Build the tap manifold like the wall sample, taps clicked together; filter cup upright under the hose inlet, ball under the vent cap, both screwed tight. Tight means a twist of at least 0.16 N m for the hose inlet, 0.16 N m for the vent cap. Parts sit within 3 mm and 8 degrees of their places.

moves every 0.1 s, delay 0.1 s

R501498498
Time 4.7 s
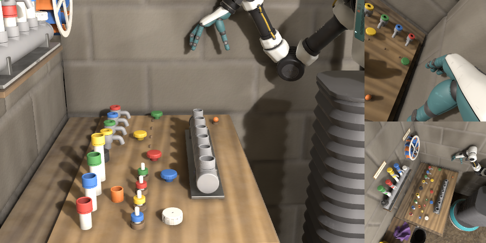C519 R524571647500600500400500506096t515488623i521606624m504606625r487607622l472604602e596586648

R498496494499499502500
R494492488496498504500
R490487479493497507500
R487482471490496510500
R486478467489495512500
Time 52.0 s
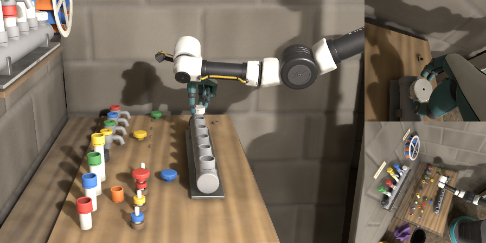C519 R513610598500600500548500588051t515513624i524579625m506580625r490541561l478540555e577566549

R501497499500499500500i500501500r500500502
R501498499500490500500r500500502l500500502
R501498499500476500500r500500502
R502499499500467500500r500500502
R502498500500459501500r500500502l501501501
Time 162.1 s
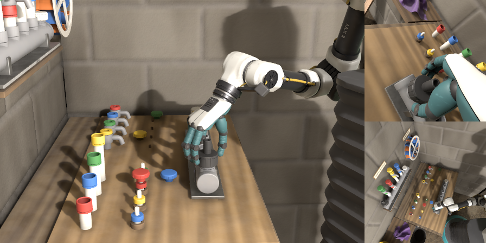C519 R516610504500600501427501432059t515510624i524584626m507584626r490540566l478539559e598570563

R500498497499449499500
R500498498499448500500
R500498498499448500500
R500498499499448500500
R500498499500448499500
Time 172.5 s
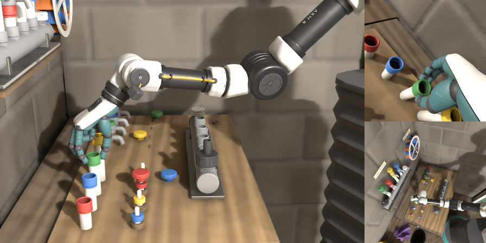C519 R447609501500600500407500464025t515527624i524568626m506568626r490540564l478539558e549564518

R502497500t502522493m499487496r500500497l501501497
R502495500i498488497r500500497
R501491500r500500497l500500498
R501483499r500500497l500500498
R503475500
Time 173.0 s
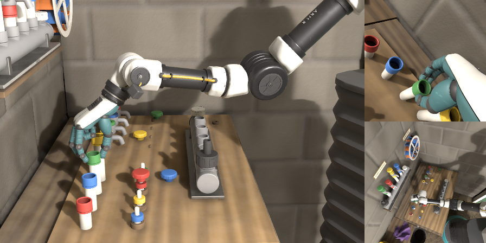C519 R448608501500600500407500464025t515527624i524568626m506567626r490540560l479540555e549564519

R516471506500504501500r500501497l500501498
R531471513500509500500
R542474517500513500500
R545476518500514500500r499501499l500501499
R547479517500514499500
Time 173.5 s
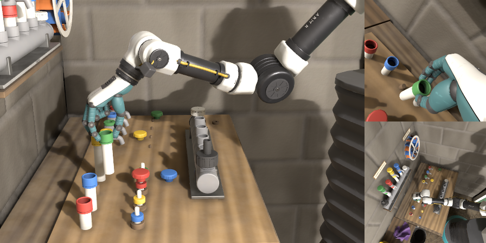C519 R460594507499600500403499477025t515527624i524568626m506567626r490541557l478541552e560571531

R547480516500515499500
R548481516500517499500r500502499
R548483515500518499500
R548486514500518499500
R549488513501518499500
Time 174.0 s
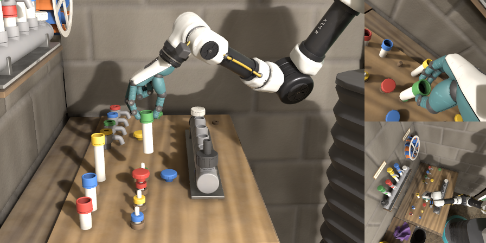C519 R484586515499600500400499506025t515527624i524568626m506567626r490543556l478542551e575574545

R548492511501518499500
R546495509500518500500
R543499508500518499500
R539501508500517499500
R532503506500514499500
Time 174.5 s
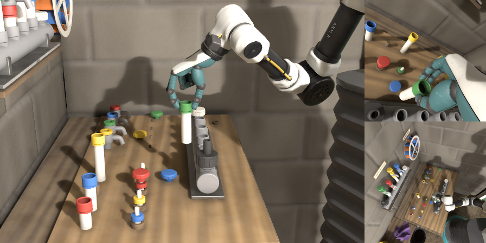C519 R507583521499600500407499536025t515527624i524568626m506567626r490543556l478542551e590578546

R523503503500510499500
R512501501501506499500
hold
hold
hold
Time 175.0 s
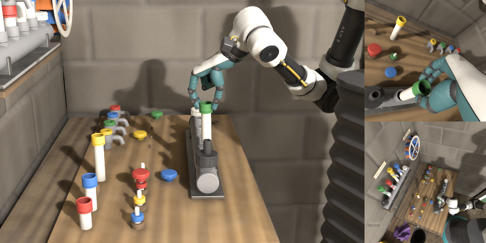C519 R515584523500600501412499548025t515527624i524568626m506567626r490543556l478542551e595580542

hold
R500499498
R500500497500500501500
R501502496501500503500
R501503496501500503500
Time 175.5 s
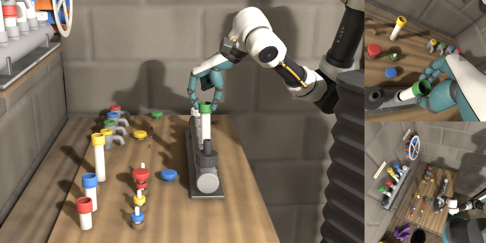C519 R515585522498600501412498548025t515527624i524568626m506567626r490543556l478542551e597581540

R501503497501500502500
R500503498
R500504499
R500504499
R500504499
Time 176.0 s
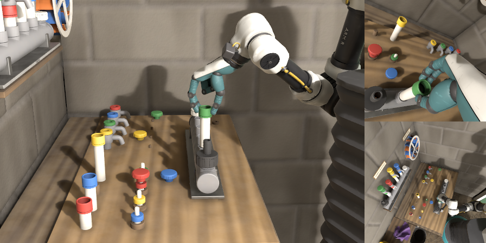C519 R515587522497600502412496548025t515527624i524568626m506567626r490543556l478542551e600582539

R500504498
R501504498
R501503498
hold
hold
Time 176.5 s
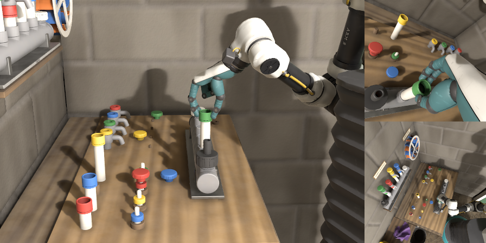C519 R515589522497600502412496548025t515527624i524568626m506567626r490543556l478542551e601582538

hold
Rt501521493i498487496m500488495
hold
R499498498
hold
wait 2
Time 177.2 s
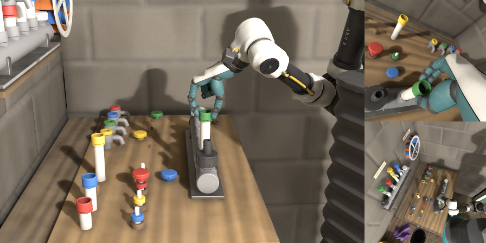C519 R515589522497600502412496548025t514527624i523567625m506567625r490543556l478542551e601582538

R500503499t504533488i498483495m500483493r500500501
R500507499t505542481i497479492m500479490
R501508498t505542480i497478492
R501508498t506543480m499479490r500500499
R500508498
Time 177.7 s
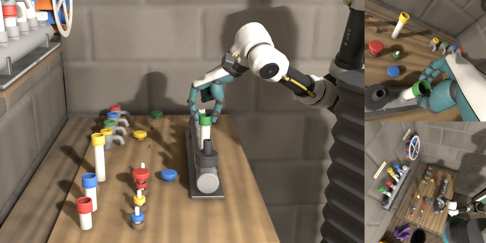C519 R515592522496600502412496548024t514527624i524566625m507567625r490543556l478542551e603583538

R500511499
R500514499
R500517499
hold
R500515499
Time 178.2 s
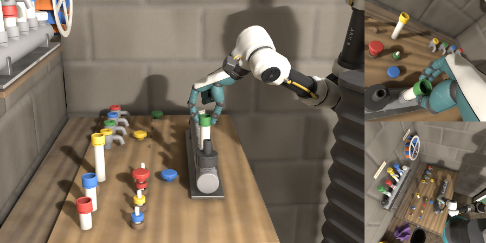C519 R515593522495600502412494548023t513527624i524566625m506567624r490543556l478542551e604582538

hold
hold
R501506499t503523492i499490497m499489496
R501500499t500501500i500500501m500499500
R500499498t500498500i500502500m500502500
Rt500496500i499504500m501504500
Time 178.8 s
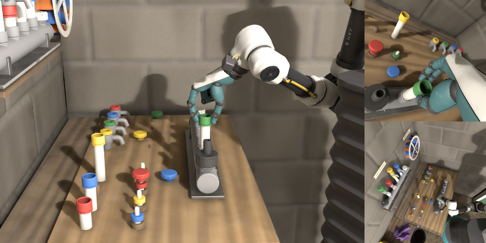C519 R515593522497600502412496548027t513525625i524567626m506568624r490543556l478542551e603582538

Rt501490499i500510499m500510500r500499502l500499501
Rt502490499i500510500m500511500r500497503l500500503
Rt501494500i500505500m500507501r500498506l500499503
R500498499i500502501m500501501r500499504l501498506
R500497500
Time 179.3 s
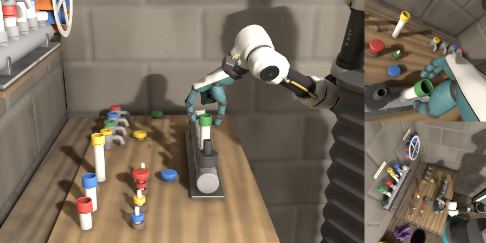C519 R515593522497600502412496548047t514516624i524577625m506579625r490540561l478540555e603583537

R500494499r500500502l500500503
R500485498r500500502l500500502
R497478495500499500500r500500502
R485485483500496500500r500500502
R473498470500493499500r500500502
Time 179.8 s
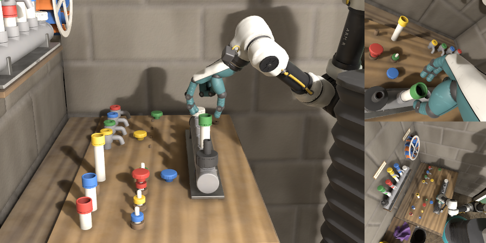C519 R513587520496600502411496546047t514516624i524578626m506578626r490540564l478539559e598583534

R465508462500491499500r500500502
R463511461500490500500
R463513463500490500500
R463514464500490500500
R463515465499489500500
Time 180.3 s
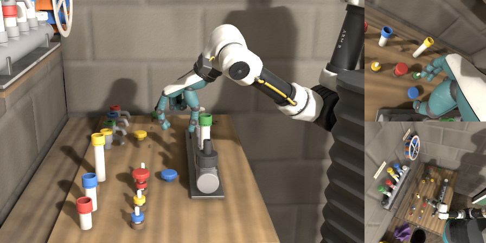C519 R494593501498600502405498530047t514516624i524578626m506578626r490540566l478539559e586584511

R463515466499489500500
R462515467499489500500
R461516467500488500500
R461516468500488500500
R461516469499488500500
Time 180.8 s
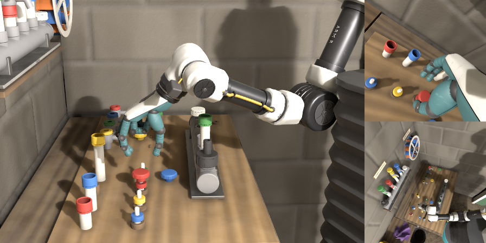C519 R474602484499600501400499510046t514516624i524578626m506578626r490540566l478539559e572578501

R461516469499488500500
R462516469499487501500
R463515470500487501500
R465515471500487500500
R472512475500490500500
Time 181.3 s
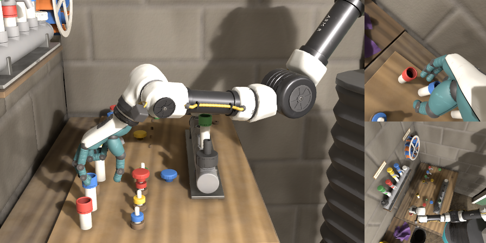C519 R454610468500600500401500487046t514516624i524578626m506578626r490540566l478539559e555565492

R480509482499493501500
R491504491499496501500
R498500498
hold
hold
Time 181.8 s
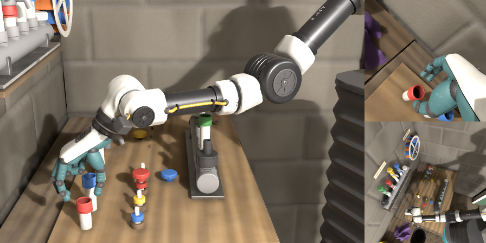C519 R448613463500600500402500480046t514516624i524578626m506578626r490540566l478539559e549559489

hold
hold
hold
R502498501
hold
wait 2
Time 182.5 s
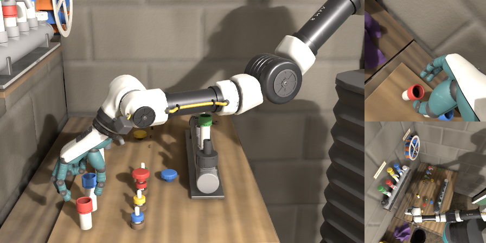C519 R448613463500600500402500480046t514516624i524578626m506578626r490540566l478539559e549559489

R502503500
R502508501
R502512501
R502511501t501506500i500493500m500494500
R502508500t501512500i500486500m500488500
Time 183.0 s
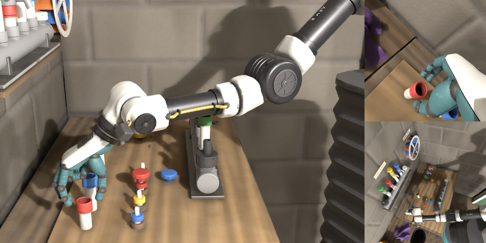C519 R449618464500600500402500480044t515517624i524576626m506576626r490540566l478539559e549559490

R501504500t500512500i500486500m500487500
Rt500511500i500487500m500487500
Rt500502499i499496499m500499499
Rt502511496i498494497m500498497r500500498l501500499
Rt502518494i498493496m500496496r500500497l501500497
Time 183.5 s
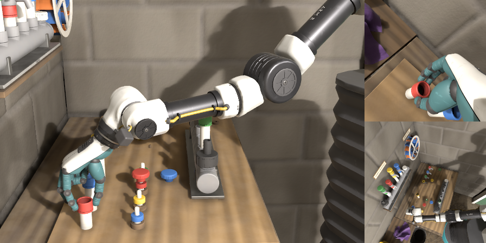C519 R449619464500600500402500480027t514523625i524565627m506566626r490540566l478539559e549559490

Rt502516496m500495498
Ri499490498m500494499r500500497l501500497
Rm500493498r500500497
R502496499l500500498
R502493499i498490497r500500497l500500498
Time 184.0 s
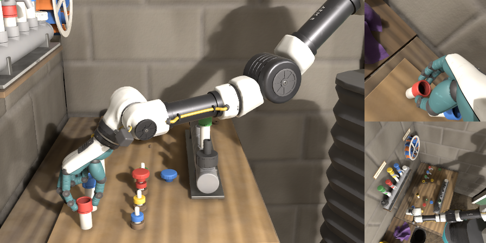C519 R449619464500600500402500480026t515525624i525566626m507566625r490540561l479539555e549559490

R502487499
R501478500m499494498r500501497l500501498
R507474507501502500500
R519475521501507500500
R530481533500510499500t502516496r499501499l500501499
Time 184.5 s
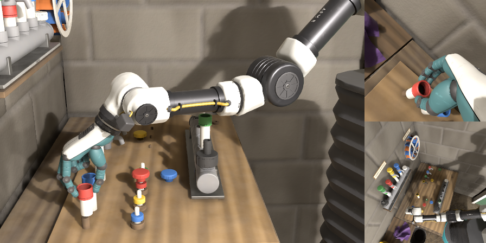C519 R452610467500600500401500484025t515525624i524565626m506565625r490541557l479540552e553564492

R533482539500512500500t503519496i498489497m500493498
R532483541500512500500t503521494i498488496m500492497r500501499l500501499
R531484541500513500500t503522494r500501499
R530484543500513499500
R530484543500513499500t502521494r500501499
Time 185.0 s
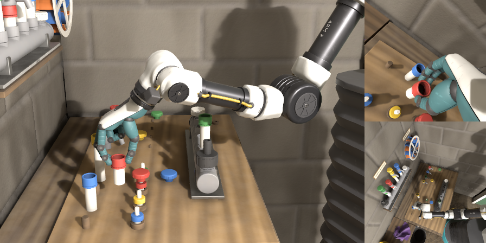C519 R468602488500600500400500506025t516525624i524565626m506565625r490542556l478542551e567576506

R530483543500513499500
R530484543501513499500
R531484544501513500500
R531486544500513500500
R532487543500513500500
